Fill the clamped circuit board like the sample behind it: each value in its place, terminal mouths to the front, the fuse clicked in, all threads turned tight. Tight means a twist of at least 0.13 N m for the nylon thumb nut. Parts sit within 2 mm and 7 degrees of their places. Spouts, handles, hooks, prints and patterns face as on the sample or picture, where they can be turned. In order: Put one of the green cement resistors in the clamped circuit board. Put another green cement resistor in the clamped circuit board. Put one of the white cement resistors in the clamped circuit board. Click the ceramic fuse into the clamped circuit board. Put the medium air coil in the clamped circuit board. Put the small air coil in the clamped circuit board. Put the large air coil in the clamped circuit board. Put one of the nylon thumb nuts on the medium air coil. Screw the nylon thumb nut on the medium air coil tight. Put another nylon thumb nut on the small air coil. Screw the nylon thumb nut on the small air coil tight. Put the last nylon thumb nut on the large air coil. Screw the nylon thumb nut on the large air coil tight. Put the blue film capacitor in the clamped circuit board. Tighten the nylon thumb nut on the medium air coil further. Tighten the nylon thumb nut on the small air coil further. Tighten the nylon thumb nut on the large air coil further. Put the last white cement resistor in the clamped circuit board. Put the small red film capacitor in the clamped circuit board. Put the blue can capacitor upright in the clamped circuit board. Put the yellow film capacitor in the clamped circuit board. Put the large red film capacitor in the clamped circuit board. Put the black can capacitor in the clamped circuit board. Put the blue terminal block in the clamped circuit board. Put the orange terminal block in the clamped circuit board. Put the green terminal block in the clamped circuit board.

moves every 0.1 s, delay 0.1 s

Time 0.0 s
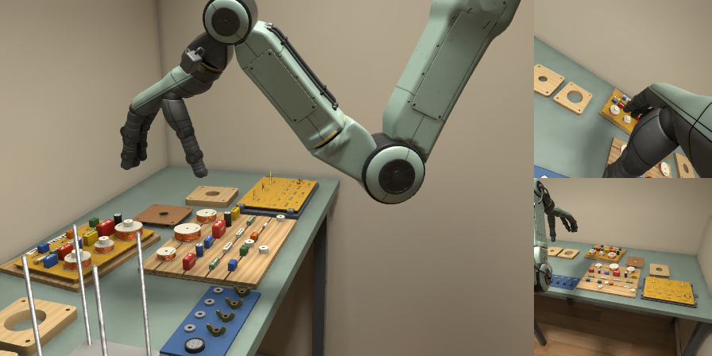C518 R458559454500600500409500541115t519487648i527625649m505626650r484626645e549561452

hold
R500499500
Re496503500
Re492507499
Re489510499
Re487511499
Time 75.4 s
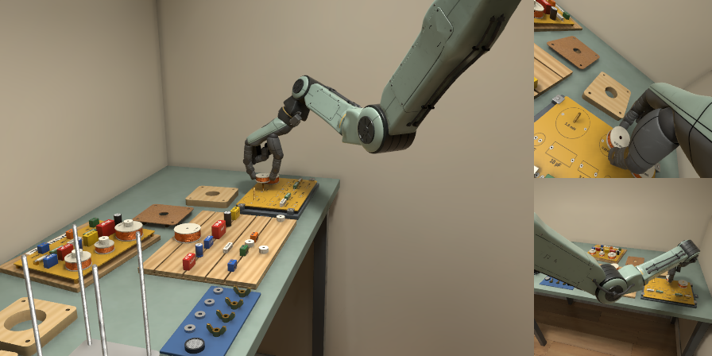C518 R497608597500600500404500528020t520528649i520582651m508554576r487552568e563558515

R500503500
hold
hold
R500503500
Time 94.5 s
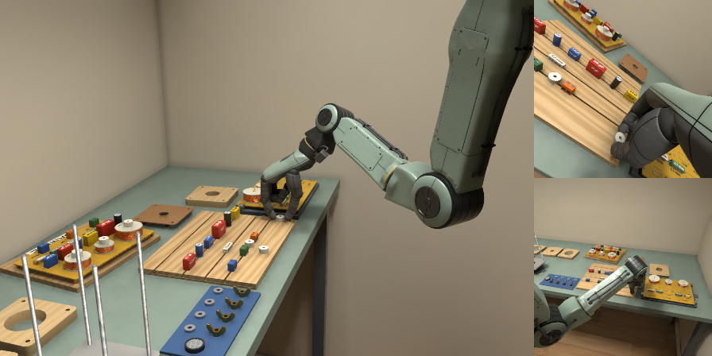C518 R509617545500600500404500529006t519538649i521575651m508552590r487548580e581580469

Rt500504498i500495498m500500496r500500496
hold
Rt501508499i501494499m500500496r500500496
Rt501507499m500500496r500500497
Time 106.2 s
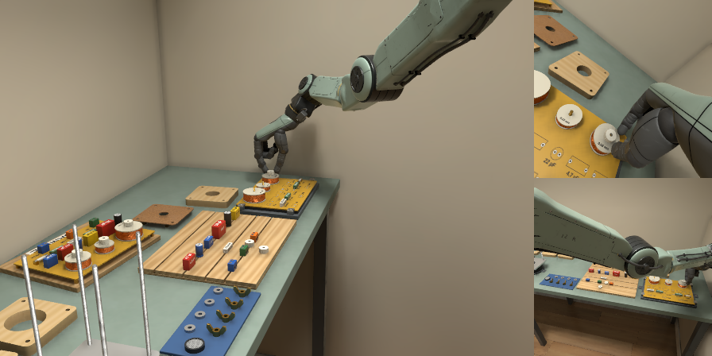C518 R502610618500600500404500529008t514535649i521572650m508553590r487549580e561540533

R492500476t509507499i500501500
R500500483t508510498
R512501492t504507499
R515501507t500501500
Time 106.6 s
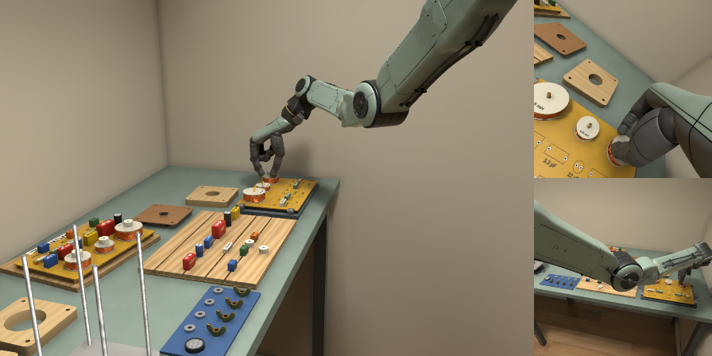C518 R501610610500600500404500529004t520539648i521573650m508553590r487549580e562548526

R510500518t498499500
R508500523t498498500
R510500524
R510501515i500493499
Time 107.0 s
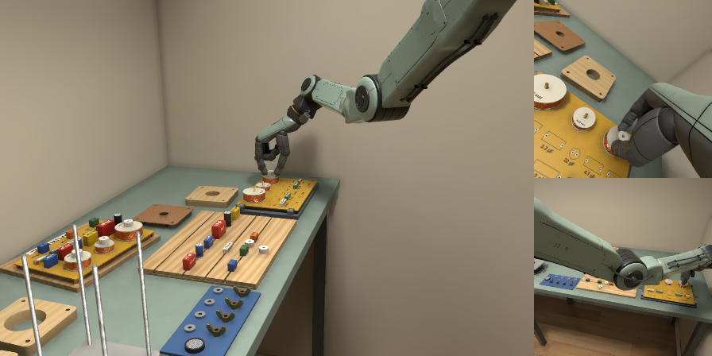C518 R505610615500600500404500528006t520540648i521579651m508553590r487549580e563543531

Ri500494499
R501500500
R498500499
Ri500501500
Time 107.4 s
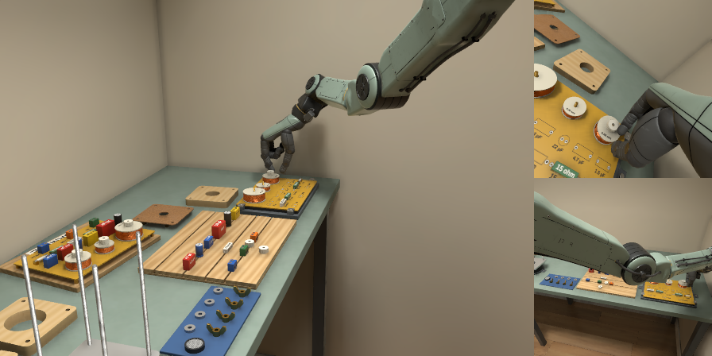C518 R508610619500600500404500529003t520539648i521571650m508553590r487549580e564539535

hold
R500500500i500502500
hold
Ri500502501
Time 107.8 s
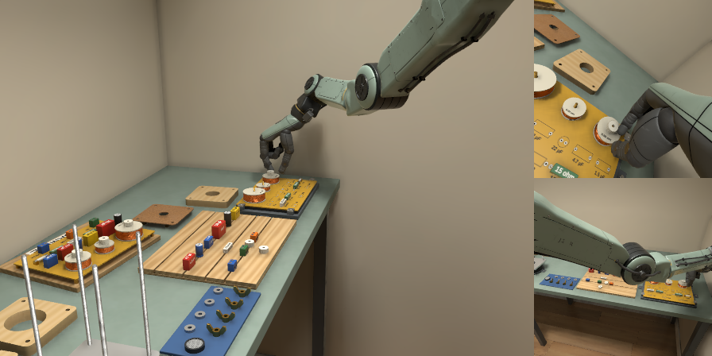C518 R507610619500600500404500529003t520539648i521572650m508553590r487549580e564539535

R499500500
Ri500501500
hold
Ri499500500
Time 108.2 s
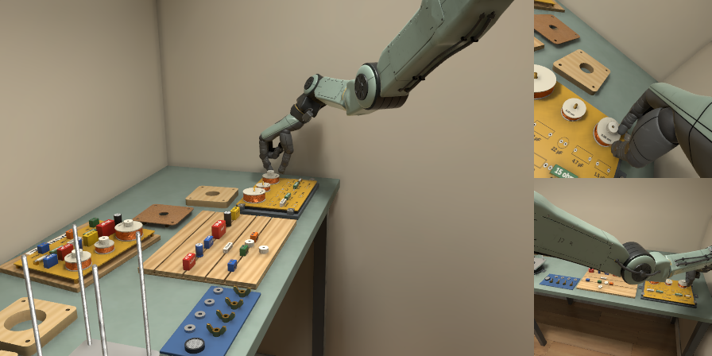C518 R507610619500600500404500529004t520539648i522573650m508553590r487549580e564539535

R492500501
R483500503
R484500497
R491501486
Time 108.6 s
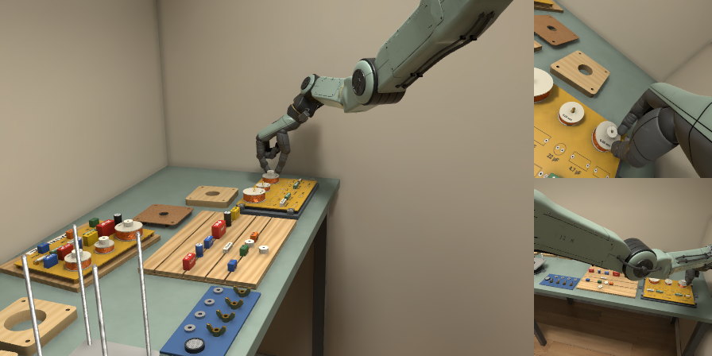C518 R504610620500600500404500529003t520539648i521572650m508553590r487549580e561535537

R494501479
R492500475t506503500
R497501478t509507500
R509501487t507509499
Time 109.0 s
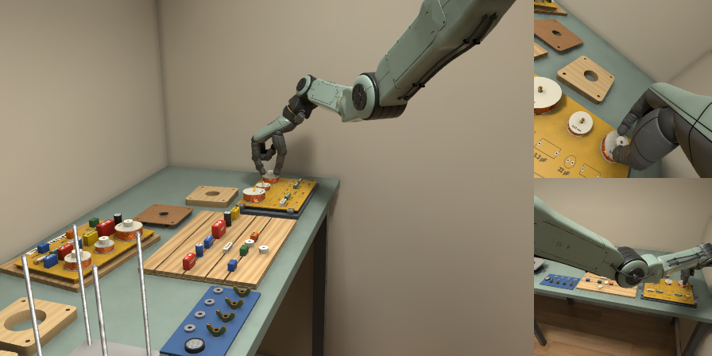C518 R501610613500600500404500529010t515533649i521573650m508553590r487549580e561545529

R515501502t501502500
R511500515t499499500
R508500521t498499500
R509501524
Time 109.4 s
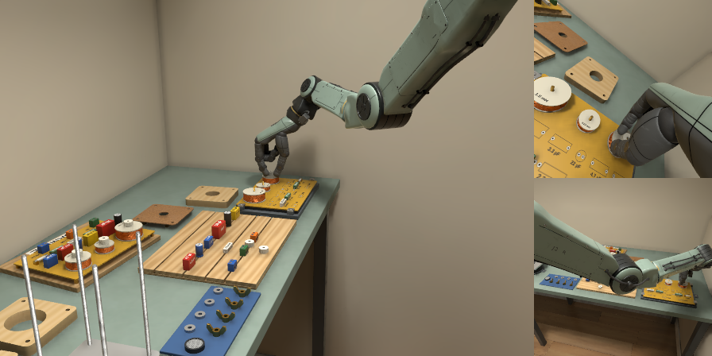C518 R504610613500600499404500528004t521540649i521575651m508553590r487549580e563545530

R505501522i500495499
R493501513i501494499
R486501500i500497499
R488501486
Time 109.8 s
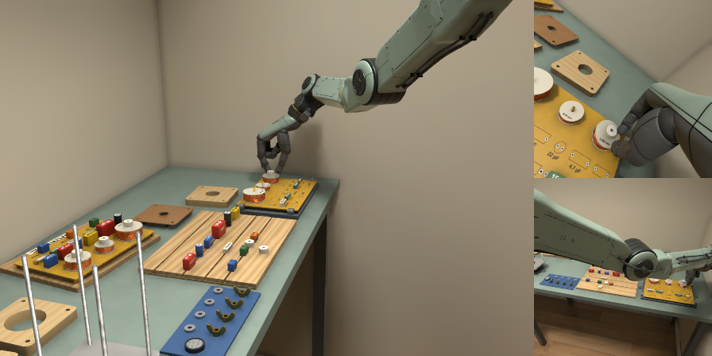C518 R505610620500600499404500529002t520540649i521571650m508553590r487549580e562535537

R492500479i500501500
R492500476
R494500478t508505500i500502501
R505501485t508508499
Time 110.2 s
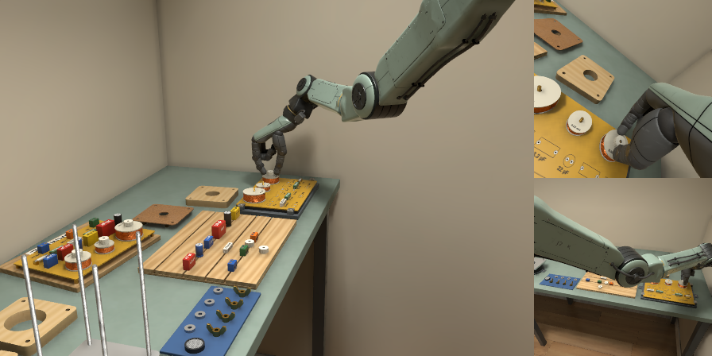C518 R501610612500600500404500529008t517535649i521572650m508553590r487549580e562547527

R514501498t502503499
R513500512t499500500
R509500521
R508501524
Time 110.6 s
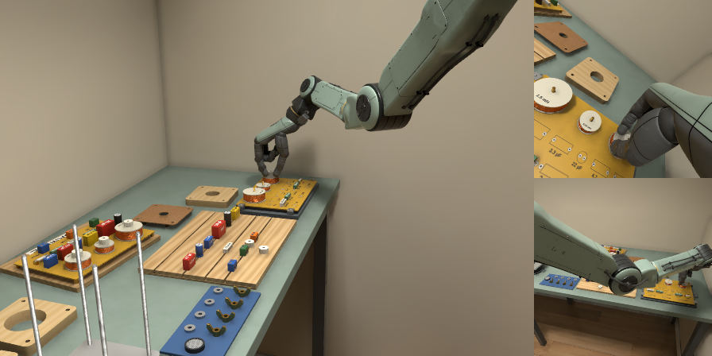C518 R504610612500600500404500528004t520540649i522574651m508553590r487549580e563545529

R506501522i499496499
R495502514i499494498
R487501503i500497499
R487500489
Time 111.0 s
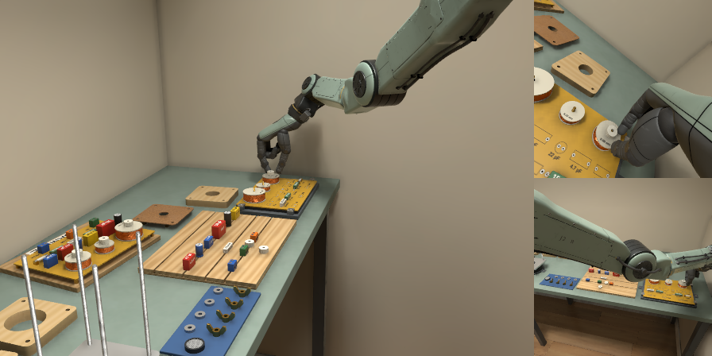C518 R505610620500600499404500529003t520539649i521571650m508553590r487549580e562536536

R491500480i500501500
R492501477
R494501478t507505499
R503501483t508508499
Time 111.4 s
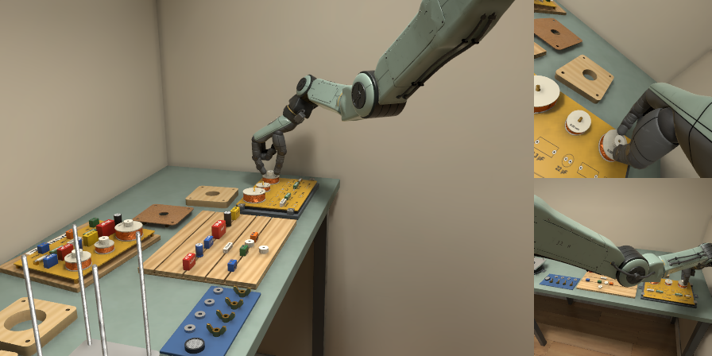C518 R501610614501600500404500529010t514533650i521572650m508553590r487549580e561544530

R512500494
R513500510t500501500
R509500520t499499500
R508500523t498499500
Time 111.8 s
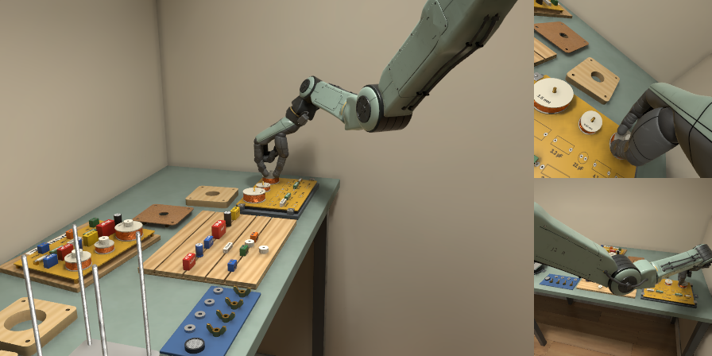C518 R504610612500600500404500529003t521541649i522573650m508553590r487549580e563546529

R508501524t499499500i499498500
R498501517
R488501505i500497500
R486501491
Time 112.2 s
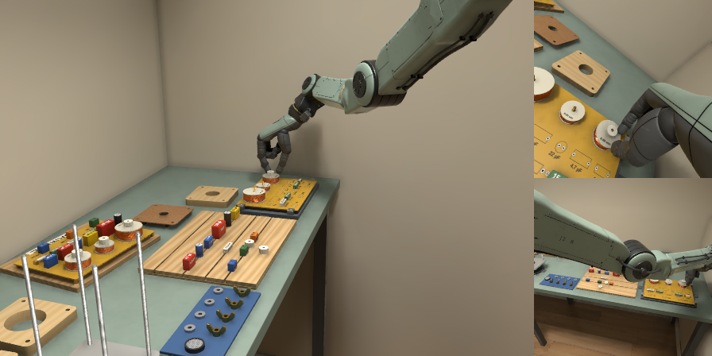C518 R504610620500600499404500529003t520540649i521572650m508553590r487549580e561535537

R490500481
R492500477i500501500
R493501477t507504500
R501501482t508508499
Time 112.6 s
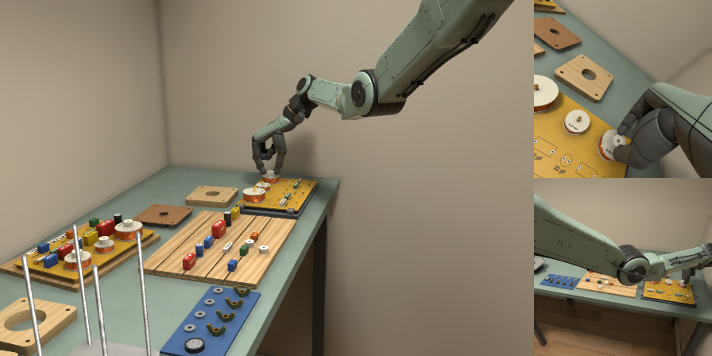C518 R502610615501600500404501529010t513533649i521572650m508553590r487549580e561544530

R511500491t505507499
R514500507t501501500
R510500519t499499500
R508501523
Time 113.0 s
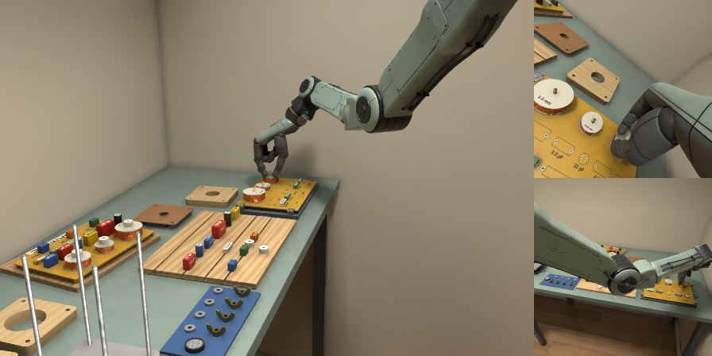C518 R504610611500600500404500529002t521541649i521573650m508553590r487549580e563549526

R508501524i499498499
R500502518t499500500i500494498
R489501508i500495499
R487500494
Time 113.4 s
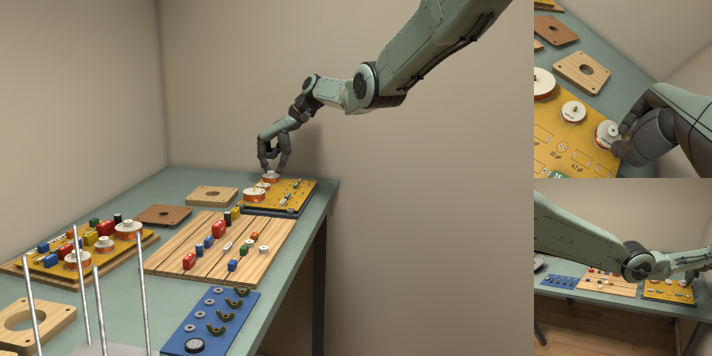C518 R505610620500600499404500529003t520540649i521572649m508553590r487549580e561535537

R490500483
R492500478i500501500
R491501476t506503500
R498501480t508507499
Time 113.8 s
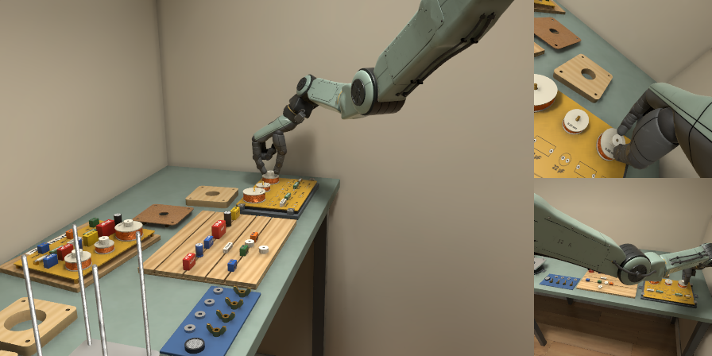C518 R501610614500600500404500529009t514533649i521572650m508553590r487549580e561546528

R510501489t506508499
R514500504t501502499
R511499517t499500500
R509500523t498499500
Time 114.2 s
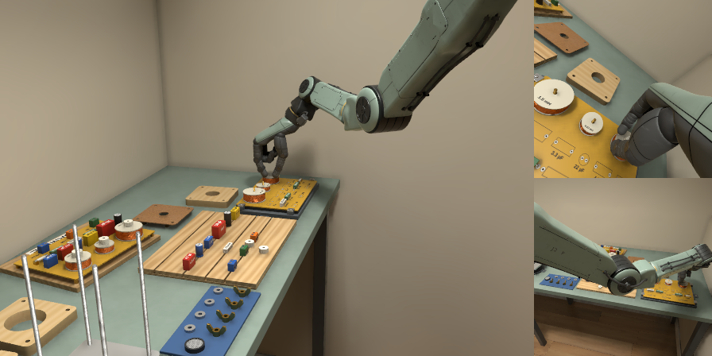C518 R503610610500600500404500529002t521541648i521572650m508553590r487549580e563549526

R510500524
R510501518t499499500
R506501507i500494499
hold
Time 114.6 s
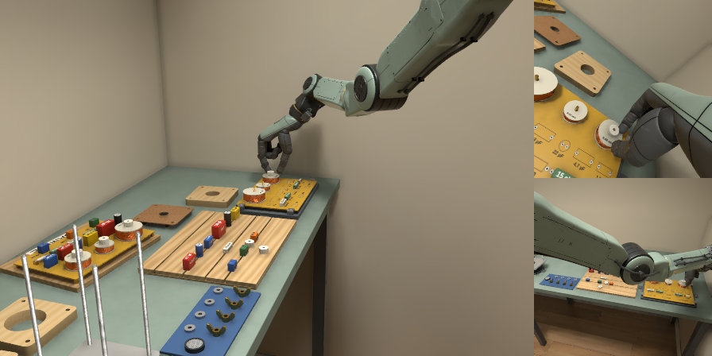C518 R507610619500600500404500529004t520540648i521574650m508553590r487549580e563539535

R499500498i500498500
hold
R498501500i500501500
R492500502
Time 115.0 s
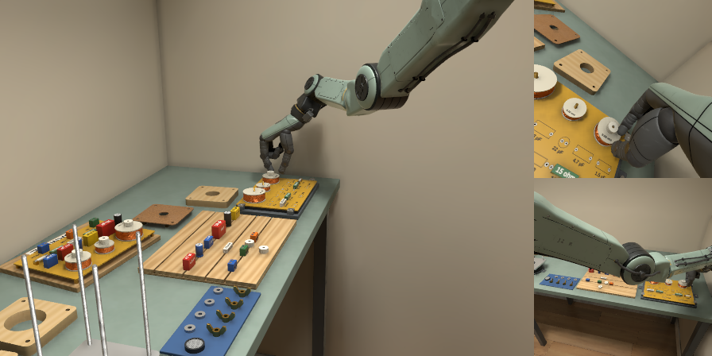C518 R507610619500600500404500529003t519539648i521571650m508553590r487549580e564539535

R484500504i499503500
R484500497
R490500485
R494500479
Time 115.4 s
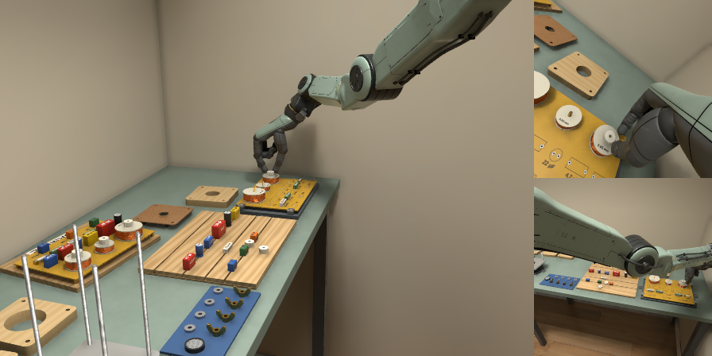C518 R502610619500600500404500529005t516538648i521573650m508553590r487549580e561539534

R493501475t506503500
R497501479t509507500
R508501487t508509499
R515500501t502502500
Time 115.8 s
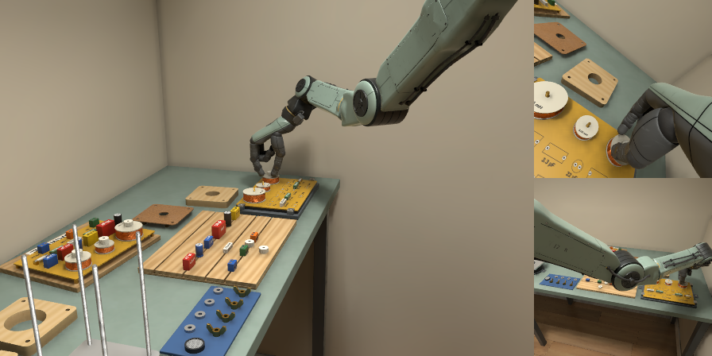C518 R501610610500600500404500529004t520539649i521573650m508553590r487549580e563549525

R512500514t499499500
R508500522
R509500525t498499500i500499500
R505501521
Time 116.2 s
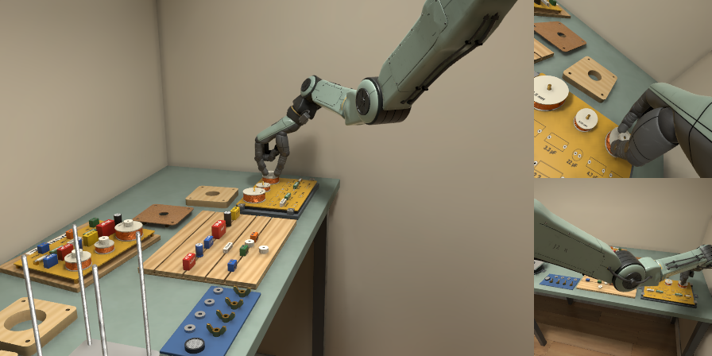C518 R505610615500600500404500528006t520540649i520578651m508553590r487549580e563541533

R492501512i501494499
R486501500i500497500
R488500487
R491500479i500501500
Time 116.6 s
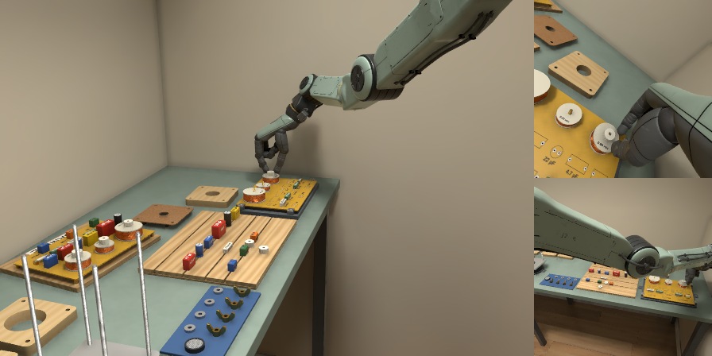C518 R503610620500600499404500529003t519539649i521572650m508553590r487549580e561535537

R492501476
R496501478t509505500
R505500483t511509499
R512500496t505505499
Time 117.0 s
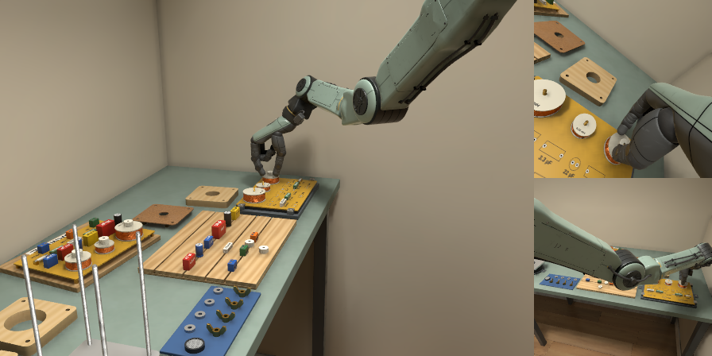C518 R501610610500600500404500529005t519538649i521572650m508553590r487549580e563549526

R512501512t500501500
R509500522t498499500
R509500524
R511501522
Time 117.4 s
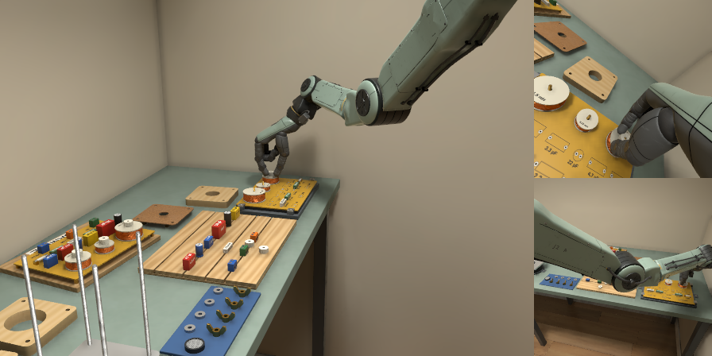C518 R504610613500600499404500528004t521540649i522575650m508553590r487549580e563545529

R508501512i499494499
Ri500496499
R500500498i500498500
hold
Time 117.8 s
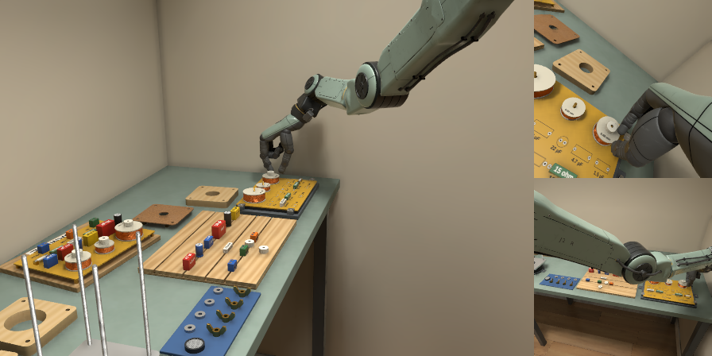C518 R508610620500600500404500529003t520540648i521572650m508553590r487549580e564539535

Ri500501500
R500497500
R500490498
R498486491
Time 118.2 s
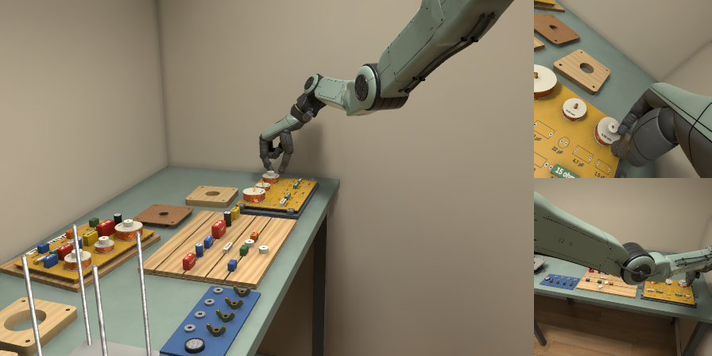C518 R507609619500600500404500529003t520540648i521572650m508553590r487549580e564540534

R496487481
R496490474
R495493468
R494498462
